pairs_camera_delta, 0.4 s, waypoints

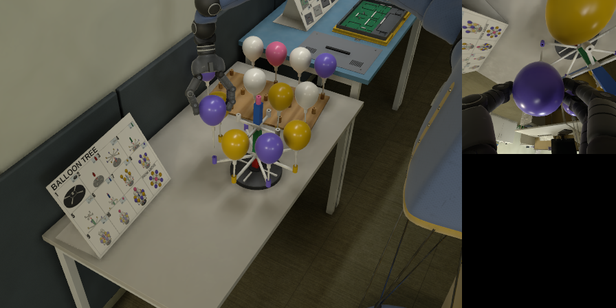R -62 -159 1773, 10 96 26, 96 -16 23, 86, tips 0 -56 177, 15 52 178, -15 52 178. Base. Camera 2138, -1 -74 -67

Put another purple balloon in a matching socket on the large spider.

position x=+0 y=+27 z=+24 rotation rx=+0.2 ry=+0.0 rz=+0.4 grip=-15 thumb thumb_x=+0 thumb_y=+12 thumb_z=+0 index index_x=+0 index_y=-10 index_z=-1 middle middle_x=+0 middle_y=-10 middle_z=-1 | base forward=+0 left=+0 turn_left=+0.0
